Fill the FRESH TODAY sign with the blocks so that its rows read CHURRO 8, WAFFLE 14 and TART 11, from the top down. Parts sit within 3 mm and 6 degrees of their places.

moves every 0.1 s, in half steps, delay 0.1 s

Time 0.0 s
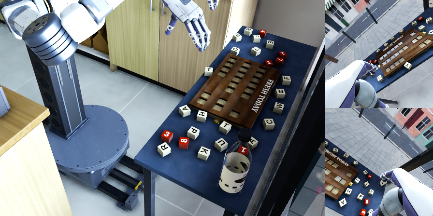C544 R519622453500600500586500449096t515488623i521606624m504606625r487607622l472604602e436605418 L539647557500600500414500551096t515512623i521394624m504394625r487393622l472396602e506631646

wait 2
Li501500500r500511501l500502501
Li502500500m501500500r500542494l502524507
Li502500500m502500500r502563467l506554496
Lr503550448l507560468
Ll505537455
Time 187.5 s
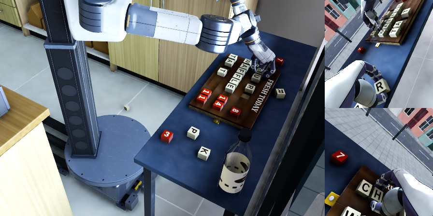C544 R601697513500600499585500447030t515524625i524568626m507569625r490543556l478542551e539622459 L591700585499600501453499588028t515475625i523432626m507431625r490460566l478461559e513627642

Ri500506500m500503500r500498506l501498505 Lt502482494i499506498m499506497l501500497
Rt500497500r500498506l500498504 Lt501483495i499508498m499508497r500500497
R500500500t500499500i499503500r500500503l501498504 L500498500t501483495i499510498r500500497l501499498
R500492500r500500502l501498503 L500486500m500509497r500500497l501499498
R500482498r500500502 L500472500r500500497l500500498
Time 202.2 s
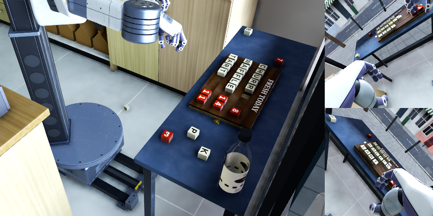C544 R508672520500600500598500480043t515518625i524575625m506576625r490540566l479539559e486604444 L492673596500600500406500533042t514482624i523425625m507425625r490460566l479461560e441616683

B455541534
B462537529
B469532525
B476526520
B483518514
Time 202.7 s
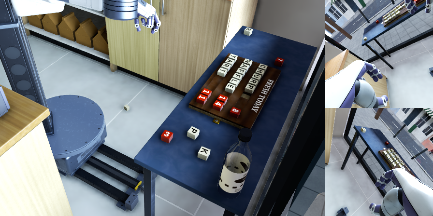C544 R485672549500600499600500492043t515518625i524575625m506576625r490540566l479539559e472604471 L460673622500600500402500522042t514482624i523425625m507425625r490460566l479461560e400616703

B491510507
hold
hold
hold
hold
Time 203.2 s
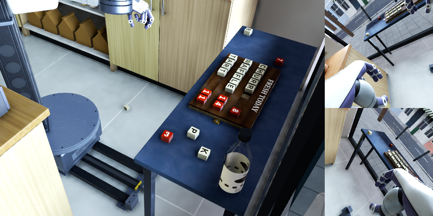C544 R479672556500600500600500494043t515518625i524575625m506576625r490540566l479539559e468604477 L453673628500600500402500520042t514482624i523425625m507425625r490460566l479461560e390616707

hold
hold
R500504500 L500504500
R502510500e500510500 L502510500e500510500
R500518500e500518500 L500518500e500518500
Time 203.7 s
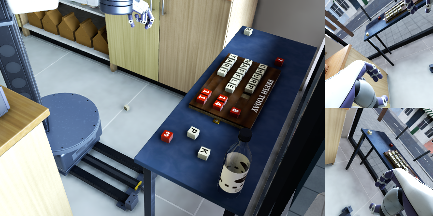C544 R479672556500600500600500494043t515518625i524575625m506576625r490540566l479539559e468604477 L453673628500600500402500520042t514482624i523425625m507425625r490460566l479461560e390616707

R500524500e500526500 L500524500e500526500
R500528500e500528500 L500528500e500530500
R500538500e500538500 L500538500e500538500
R500544500e500544500 L500544500e500544500
R500548500e500546500 L500548500e500546500
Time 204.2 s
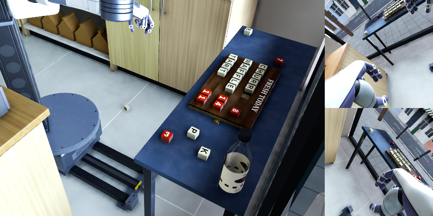C544 R479679556500600500600500494043t515518625i524575625m506576625r490540566l479539559e468611477 L453680628499600500402499520042t514482624i523425625m507425625r490460566l479461560e390623707

R500556500e502550500 L500556500e500550500
R500550500e502548500 L500550500e500546500
R500542500e500540500 L500542500e500540500
R500538500e500538500 L500540500e500540500
R500540500e500540500 L498540500e500542500
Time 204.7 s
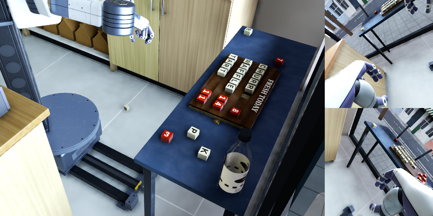C544 R480691556500600500600500494043t515518625i524575625m506576625r490540566l479539559e469622477 L453691628500600500402499520042t514482624i523425625m507425625r490460566l479461560e390634707

R500542500e500542500 L500540500e500542500
R500542500e500542500 L500542500e500542500
R500544500e500544500 L500544500e500544500
R500544500e500544500 L500544500e500544500
R500544500e500544500 L500544500e500544500
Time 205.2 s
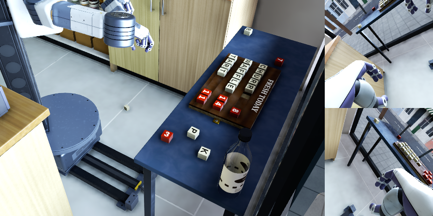C544 R479701556500600500600500494043t515518625i524575625m506576625r490540566l479539559e469633477 L453702628499600500402499520042t514482624i523425625m507425625r490460566l479461560e390645707

R500542500e500542500 L500542500e500542500
R500540500e500540500 L500540500e500540500
R500540500e500540500 L500540500e500540500
R500542500e500542500 L500542500e500542500
R500542500e500542500 L500544500e500542500
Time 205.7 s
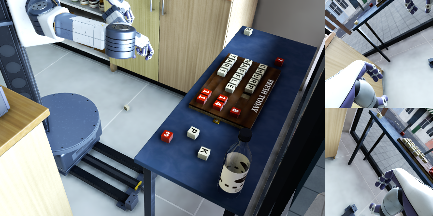C544 R479712556500600500600500494043t515518625i524575625m506576625r490540566l479539559e469644477 L453713628499600500402499520042t514482624i523425625m507425625r490460566l479461560e390655707

R500540500e498542498 L500540500e500542500
R500542500e500544498 L500544500e500544500
R500540500e500540500 L500540500e500540500
R500542500e500540500 L500540500e500540500
R500542500e500542500 L500540500e500542500
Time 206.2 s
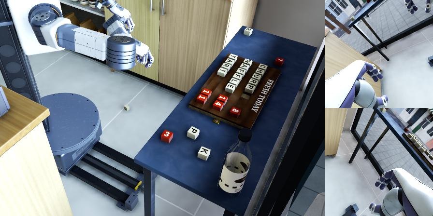C544 R479722556500600500600500494043t515518625i524575625m506576625r490540566l479539559e469654477 L453723628499600500402499520042t514482624i523425625m507425625r490460566l479461560e390666707

R500542500e500544500 L500542500e500544500
R500542500e500542500 L500542500e500542500
R500542500e500542500 L500544500e500542500
R500542500e500542500 L500544500e500542500
R500540500e500540500 L500542500e500540500
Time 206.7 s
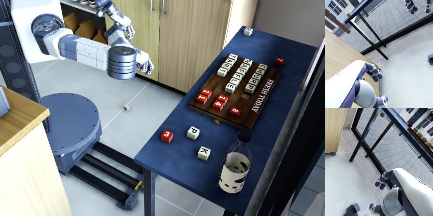C544 R479733556500600500600500494043t515518625i524575625m506576625r490540566l479539559e469665477 L453734628499600500402499520042t514482624i523425625m507425625r490460566l479461560e390677707

R500542498e500540500 L500540500e502540500
R500540500e498542500 L500540500e500542500
R500546500e500548500 L500546500e500548500
R500544500e500544500 L500544500e500544500
R500544500e500542500 L500542500e500542500
